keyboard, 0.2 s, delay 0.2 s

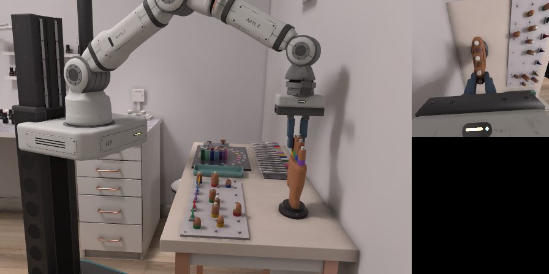R 231 200 843, 0 100 0, -100 0 5, 17. Base. Camera 361, 1 22 98, 100 -3 0

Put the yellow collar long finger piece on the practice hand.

> r9 x16
